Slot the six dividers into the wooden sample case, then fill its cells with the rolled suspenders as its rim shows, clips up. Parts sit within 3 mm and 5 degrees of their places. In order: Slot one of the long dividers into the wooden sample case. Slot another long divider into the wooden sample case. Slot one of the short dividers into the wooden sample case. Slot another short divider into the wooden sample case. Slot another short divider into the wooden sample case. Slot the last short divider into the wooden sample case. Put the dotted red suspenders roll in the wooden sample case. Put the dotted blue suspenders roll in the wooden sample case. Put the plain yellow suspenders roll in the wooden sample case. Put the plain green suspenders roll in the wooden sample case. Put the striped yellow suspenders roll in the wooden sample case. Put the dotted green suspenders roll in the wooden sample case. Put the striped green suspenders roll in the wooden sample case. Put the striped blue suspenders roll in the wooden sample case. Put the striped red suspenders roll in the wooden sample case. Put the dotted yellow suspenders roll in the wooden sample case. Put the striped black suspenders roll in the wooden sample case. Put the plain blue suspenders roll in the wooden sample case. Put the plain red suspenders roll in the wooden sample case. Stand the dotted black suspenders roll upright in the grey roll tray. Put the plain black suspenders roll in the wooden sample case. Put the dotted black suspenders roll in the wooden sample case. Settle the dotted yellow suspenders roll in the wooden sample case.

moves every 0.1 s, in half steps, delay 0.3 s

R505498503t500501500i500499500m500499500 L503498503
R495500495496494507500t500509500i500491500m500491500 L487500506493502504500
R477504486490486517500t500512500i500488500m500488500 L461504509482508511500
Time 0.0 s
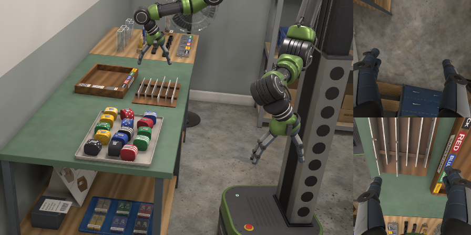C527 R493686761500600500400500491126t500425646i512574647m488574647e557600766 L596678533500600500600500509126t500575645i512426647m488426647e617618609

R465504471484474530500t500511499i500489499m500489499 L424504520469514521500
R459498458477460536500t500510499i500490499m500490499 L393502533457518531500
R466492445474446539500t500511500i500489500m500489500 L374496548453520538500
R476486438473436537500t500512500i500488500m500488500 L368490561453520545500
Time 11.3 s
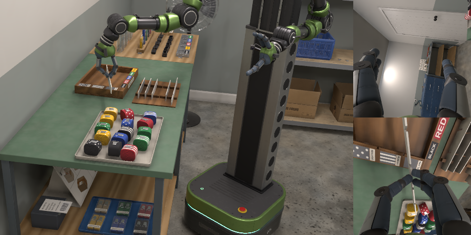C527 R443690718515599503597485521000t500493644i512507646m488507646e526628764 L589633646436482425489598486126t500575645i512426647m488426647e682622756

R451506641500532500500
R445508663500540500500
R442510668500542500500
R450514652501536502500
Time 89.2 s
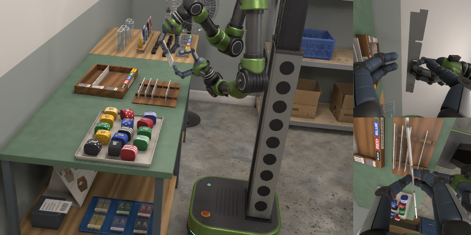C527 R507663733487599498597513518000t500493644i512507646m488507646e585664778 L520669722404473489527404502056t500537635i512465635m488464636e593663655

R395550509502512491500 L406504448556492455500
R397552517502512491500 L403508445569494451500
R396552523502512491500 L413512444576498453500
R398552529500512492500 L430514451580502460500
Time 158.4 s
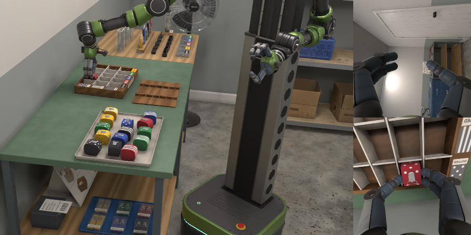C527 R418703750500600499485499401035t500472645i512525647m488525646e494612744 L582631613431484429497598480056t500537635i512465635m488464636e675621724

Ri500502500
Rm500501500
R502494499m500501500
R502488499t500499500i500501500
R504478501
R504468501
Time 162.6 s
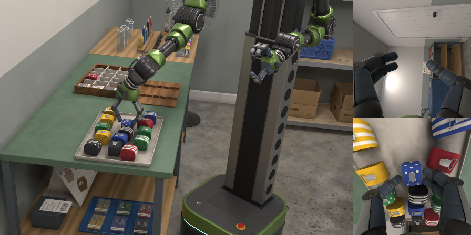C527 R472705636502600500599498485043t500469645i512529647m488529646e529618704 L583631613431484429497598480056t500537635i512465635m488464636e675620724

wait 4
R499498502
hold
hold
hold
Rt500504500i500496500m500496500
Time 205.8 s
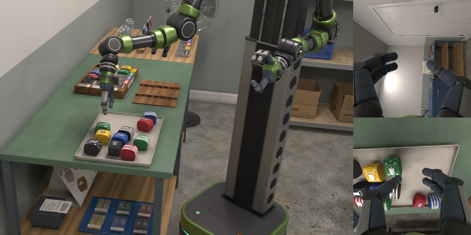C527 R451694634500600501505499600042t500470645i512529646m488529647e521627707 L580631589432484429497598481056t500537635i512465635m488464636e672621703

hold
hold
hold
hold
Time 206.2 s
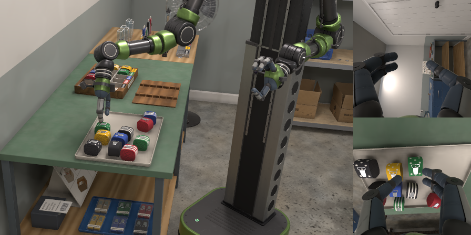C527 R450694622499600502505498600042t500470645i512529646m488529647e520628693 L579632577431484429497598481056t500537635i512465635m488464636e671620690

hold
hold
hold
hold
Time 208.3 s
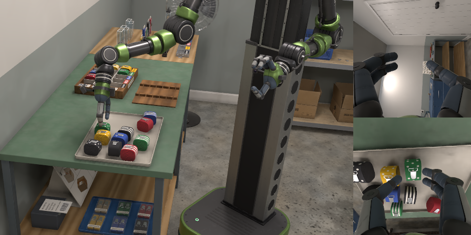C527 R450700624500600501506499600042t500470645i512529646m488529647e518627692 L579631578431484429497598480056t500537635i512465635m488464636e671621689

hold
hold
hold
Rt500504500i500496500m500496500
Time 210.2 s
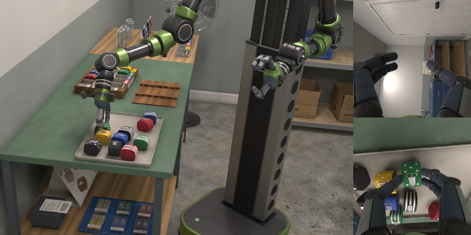C527 R450706624500600501508499600033t500474645i512525646m488525647e517626691 L579631578431484429497598480056t500537635i512465635m488464636e671621689

R500412508499498502500
R495416541494486508500
R488432582490470515500
R481456630490446524500
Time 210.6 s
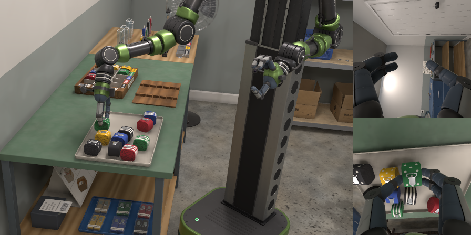C527 R450698624500600501508499600033t500475645i512525646m488525647e519627692 L579631578431484429497598480056t500537635i512465635m488464636e671621689

R475472661492428531500
R473484676500414537500
R473488674508408541500
R475490667517404543500
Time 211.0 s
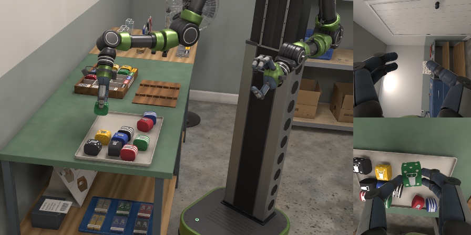C527 R447687639490599495488504599033t500475645i512525646m488525647e524631701 L579631578431484429497598480056t500537635i512465635m488464636e671620690

R477492659525404545500
R478492650534406546500
R479494645542410546500
R479494643551412540500
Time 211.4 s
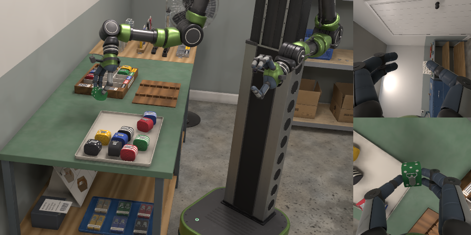C527 R442685668470595488439490579033t500475645i512525646m488525647e530634711 L579631579431484429497598480056t500537635i512465635m488464636e671621689

R479496643557414533500
R478496641565416525500
R476498642569416516500
R474500643571416502500
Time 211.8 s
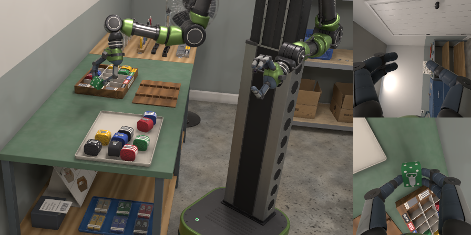C527 R438684693452587489416458532033t500475645i512525646m488525647e534636716 L579631578431484429497598480056t500537635i512465635m488464636e671621689

R473500645570416490500
R470502648566416477500
R469504652560414468500
R465504662552412462500
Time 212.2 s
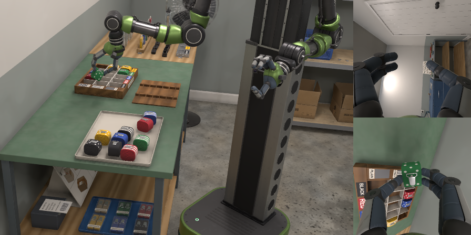C527 R433684717448586497418450472033t500475645i512525646m488525647e534636718 L579631578431484429497598480056t500537635i512465635m488464636e671621689

R466506670544410458500
R464508679533412457500
R464512679523418456500
R467516655508434456500
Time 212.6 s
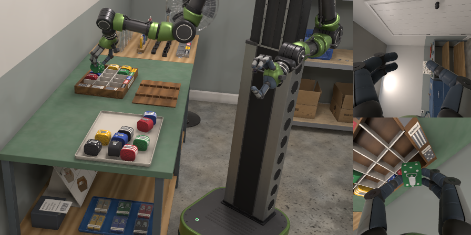C527 R428685743465593503440480423033t500475645i512525646m488525647e525633720 L579631578431484429497598480056t500537635i512465635m488464636e671621689

R474518620498452457500
R485516571495472468500
R493512533
hold
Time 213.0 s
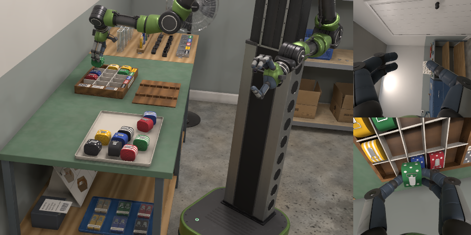C527 R423688771489599501478499403033t500475645i512525646m488525647e511627729 L579631579431484429497598480056t500537635i512465635m488464636e671621689

R502500501
hold
hold
hold
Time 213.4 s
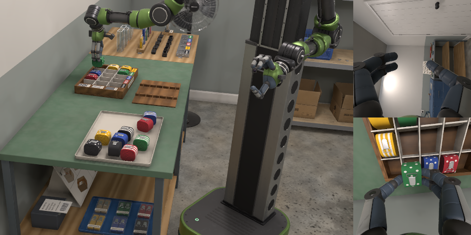C527 R422691777500600499486499401033t500475645i512525646m488525647e501620735 L578631579431484429497598480056t500537635i512465635m488464636e670621690

hold
R501520502498500501500
R501542502496500501500
R502558501
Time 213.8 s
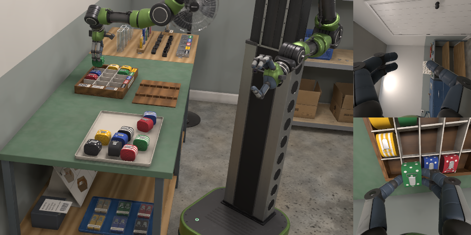C527 R422691777500600499486499401033t500475645i512525646m488525647e501620735 L579631579431484429497598480056t500537635i512465635m488464636e671621689

R502556501
R502544501
R502528501
R504516499
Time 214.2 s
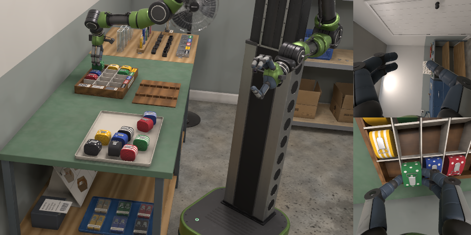C527 R422698777500600497486497401033t500475645i512525646m488525647e500619736 L579631579431484429497598480056t500537635i512465635m488464636e670621689

hold
hold
hold
hold
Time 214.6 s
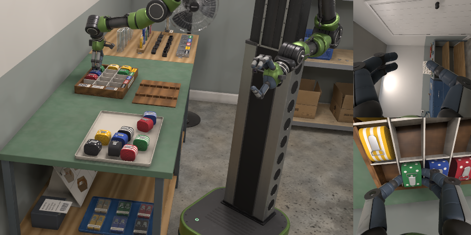C527 R422703777500600497486497401033t500475645i512525646m488525647e497617737 L578631579431484429497598480056t500537635i512465635m488464636e670621689

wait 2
Rt500504499i500496499m500496499
Rt500501500i500499500m500499500
Rt500499500i500502500m500502500
Rt500498500i500502500m500502500
R502498499
hold
R502494499
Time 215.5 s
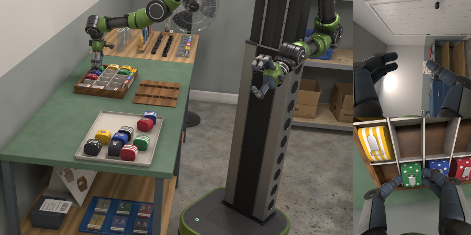C527 R422703777499600497486497401036t500473645i512527647m488526647e497617737 L579631579431484429497598480056t500537635i512465635m488464636e670621689

R502490499t500501500
R502478499t500501500m500501500
R502466499t500499500
R506460492502504506500t500499500i500501500
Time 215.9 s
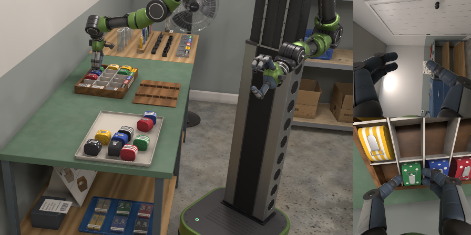C527 R422703777499600497486497401038t500472645i512527647m488527647e497617737 L579631579431484429497598480056t500537635i512465635m488464636e670621689

R514460475504508513500
R529464442507520523500
R546470397507534531500
R560476362502550535500
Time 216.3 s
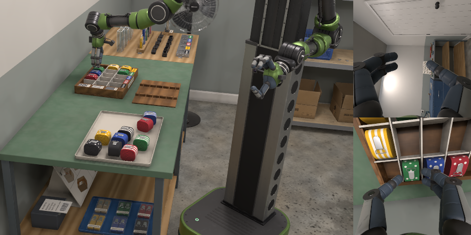C527 R422698777498600498485497401039t500471645i512528647m488528647e499618736 L578631579431484429497598480056t500537635i512465635m488464636e670621689

R569484341492562536500
R571490334483572534500
R573496333473578535500
R572496336464582533500
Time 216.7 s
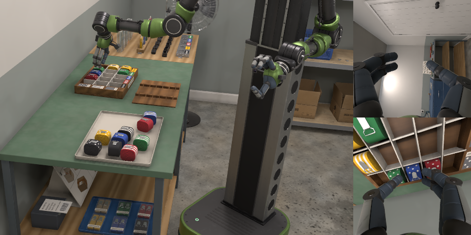C527 R428693760480598503465496406039t500471645i512528647m488528647e516629727 L579631579432484429497598480056t500537635i512465635m488464636e670621689

R570496338454584530500
R569496341446586522500
R566498344441584513500
R564500346438584501500
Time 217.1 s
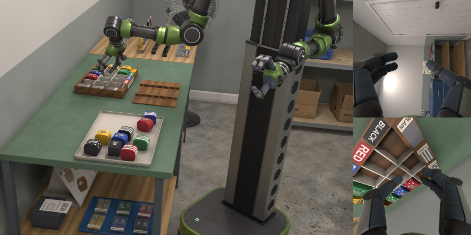C527 R439692731461592502432472433039t500471645i512528647m488528647e534635719 L579631578431484429497598480056t500537635i512465635m488464636e671621689

R561502349437582491500
R561504351438584480500
R558504352444584470500
R558506352450584462500
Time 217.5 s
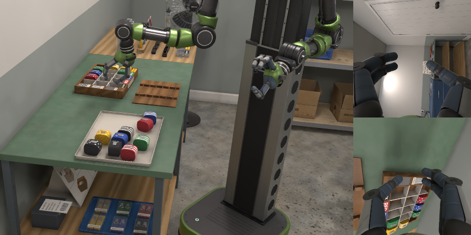C527 R450691705453588494413452485039t500471645i512528647m488528647e545637718 L579631578431484429497598480056t500537635i512465635m488464636e671621689

R557506351456586456500
R558508348464588454500
R559508344470590454500
R562508339479590456500
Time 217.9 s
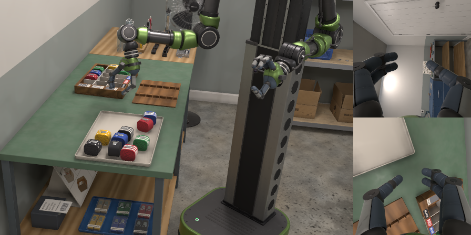C527 R459692680462592488414470541039t500471645i512528647m488528647e548637717 L579631578431484429497598480056t500537635i512465635m488464636e671621689

R563508336486590458500
R563508334491588463500
R565506334498584470500
R565508334501580475500
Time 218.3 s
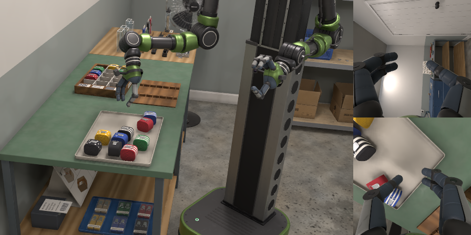C527 R469694654480597489443497582039t500471645i512528647m488528647e547637715 L579631578431484429497598480056t500537635i512465635m488464636e671621689

R566510331505574480500
R561512341506562484500
R553514360505550488500
R540514399504534493500
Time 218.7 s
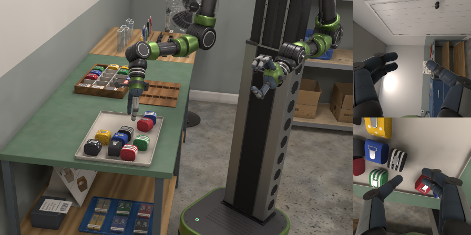C527 R480695626494600496489503599039t500471645i512528647m488528647e543636709 L579631578431484429497598480056t500537635i512465635m488464636e671621689

R523514443
R510510478
hold
hold
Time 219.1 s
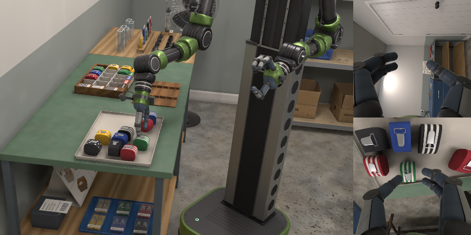C527 R488698604500600501516499599039t500471645i512528647m488528647e538633694 L579631578431484429497598481056t500537635i512465635m488464636e671621689

hold
hold
hold
hold
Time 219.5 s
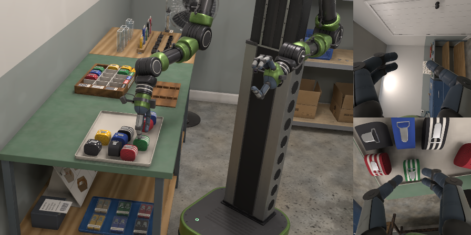C527 R489699603500600501518499598039t500471645i512528647m488528647e537632692 L579631578431484429497598480056t500537635i512465635m488464636e671620690

hold
R501498504
hold
R499498504
hold
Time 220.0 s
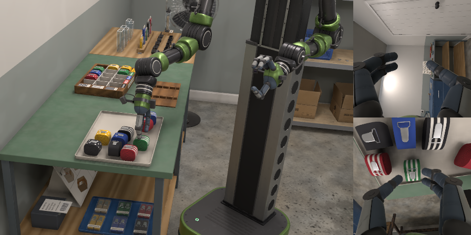C527 R488699603500600501518499598039t500471645i512528647m488528647e537632692 L579631578431484429497598480056t500537635i512465635m488464636e671621689

R501498502
hold
hold
R502510501t500497500i500503500m500503500
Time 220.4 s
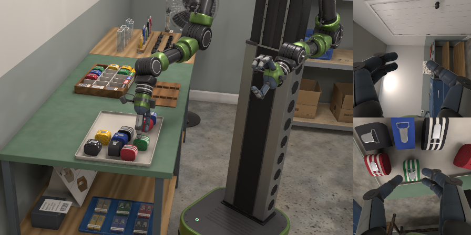C527 R488699603500600501518499598039t500471645i512528647m488528647e537632692 L579631578431484429497598480056t500537635i512465635m488464636e671621689

R502520501
R502528501t500497500
R501528502
R501520502
hold
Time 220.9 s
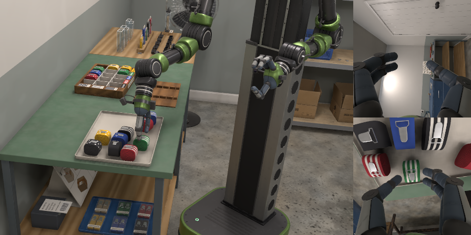C527 R489701603500600501518499598044t500469645i512530647m488530647e537632692 L579631578431484429497598480056t500537635i512465635m488464636e671621689

hold
hold
R502500501t500504500i500496500m500495500
R502502501i500495500
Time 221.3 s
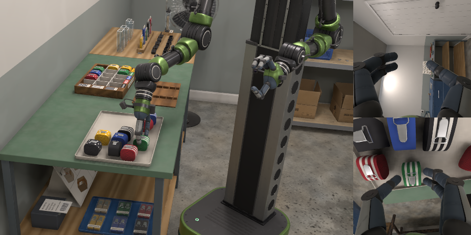C527 R488705603500600501518499598045t500468645i512531647m488531647e537632692 L579631578431484429497598480056t500537635i512465635m488464636e671621689

Rt500504500i500495500m500495500
Rt500504500i500495500m500495500
Rt500504500i500495500m500495500
R500496500t500499500i500498500m500499500
R501478502t500503499i500498499m500497499
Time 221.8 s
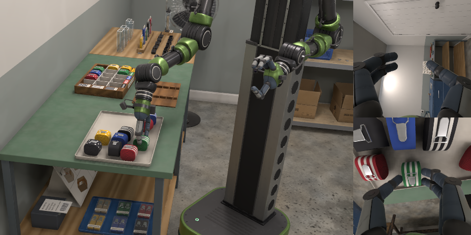C527 R489705603500600501518499598037t500472645i512526647m488526647e537632692 L579631578431484429497598480056t500537635i512465635m488464636e671621689

R501456502t500507498i500495498m500494498
R501430502t500511497i500493498m500493498
R498414509m500493498
R489420543
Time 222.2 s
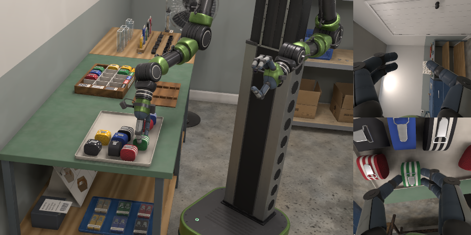C527 R489703603500600501518499598035t500472645i512525647m488524647e537632692 L579631578431484429497598480056t500537635i512465635m488464636e671621689

R477440586i500493498m500492498
R463466631
R452482659 L501498504
R448492675502498499500
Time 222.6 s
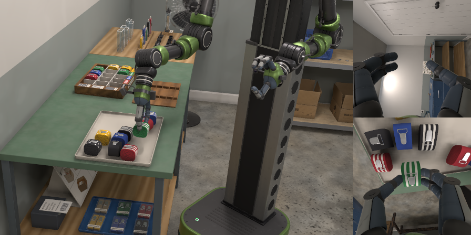C527 R488691606500600501518499598033t500474645i512524646m488524647e538633694 L579631578431484429497598480056t500537635i512465635m488464636e671621689

R447498679
R449500679
R449500679
R449500679
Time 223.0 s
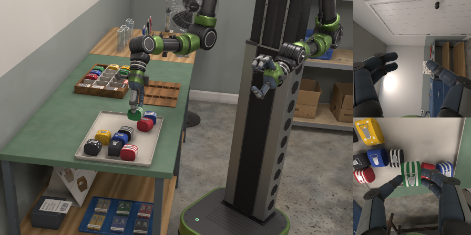C527 R480687633500600501517499598033t500474645i512524646m488524647e543636708 L579631578431484429497598480056t500537635i512465635m488464636e671621690

R447500679501498502500
R447500679
R445500680
R446500682502498499500
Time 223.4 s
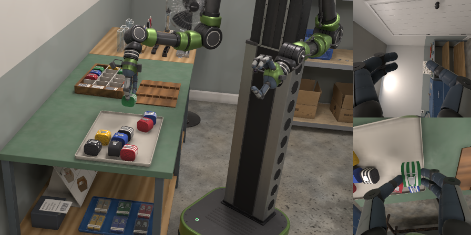C527 R471687663500600501517499599033t500474645i512524646m488524647e550637717 L579631578431484429497598480056t500537635i512465635m488464636e671621689

R446500682
R446498682
R448500681
R445498680502498501500
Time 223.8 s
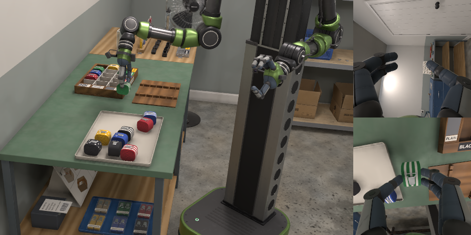C527 R462687693500600500516500599033t500474645i512524646m488524647e551638718 L579631579431484429497598480056t500537635i512465635m488464636e671621689

R446500682
R446498682
R446498682
R446500682
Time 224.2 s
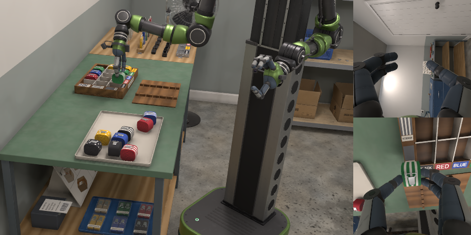C527 R453687723500600500515500599033t500474645i512524646m488524647e542637721 L579631579431484429497598480056t500537635i512465635m488464636e671621689

R449502677502498499500
R456506658
R464508629
R478510581
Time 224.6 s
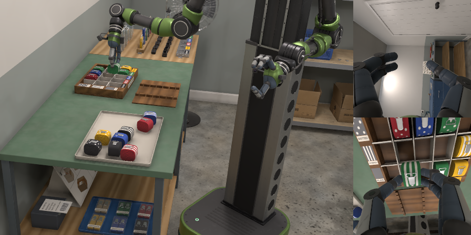C527 R444688754499600500515500599033t500474645i512524646m488524647e526633731 L579631579431484429497598480056t500537635i512465635m488464636e671621689

R490508538
hold
hold
hold
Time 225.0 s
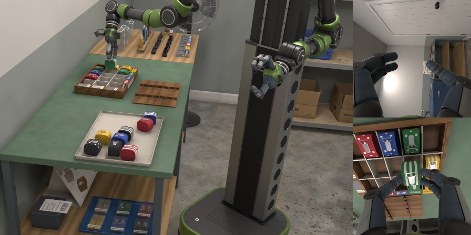C527 R438690775500600500514500599033t500474645i512524646m488524647e513624745 L578631579431484429497598480056t500537635i512465635m488464636e671621689

R502500499502500499500
hold
hold
hold
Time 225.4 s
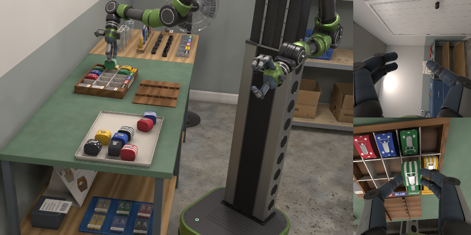C527 R438690775500600501514499599033t500474645i512524646m488524647e512624746 L579631579431484429497598480056t500537635i512465635m488464636e670621690

R502496499
hold
R503496497
R503496497
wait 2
